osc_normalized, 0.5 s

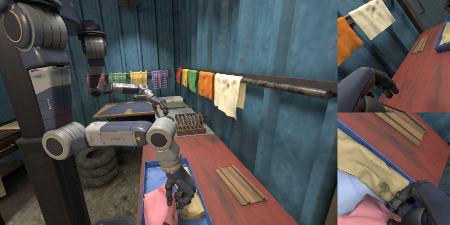R 390 -297 886, -41 -1 -91, 91 0 -41, 1, tips 12 40 123, 24 55 124, 5 58 125, -10 43 56, -22 42 51. L 403 318 972, 27 -27 -93, -66 65 -38, 45, tips 15 -17 124, 24 -77 125, 6 -77 125, -10 -40 66, -21 -39 60. Base. Camera 359 -689 1290, 8 95 -29, 99 -10 -5

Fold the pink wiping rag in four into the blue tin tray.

[0.057, 0.004, -0.146, -0.002, 0.092, 0.002, 1.00, 0.000, 0.000, 0.000, 0.000, 0.000, 0.000, 0.000, 0.000, 0.000, 0.000, 0.000, 0.000, 0.000, 0.000, 0.000, 0.000, 0.000, 0.000, 0.000, 0.000, 0.000, 0.07, 0.000, 0.000, 0.000, 0.000, 0.000, 0.000, 0.000, 0.000, 0.000, 0.000, 0.000, 0.000, 0.000, 0.000, 0.000, 0.000, 0.000, 0.000]
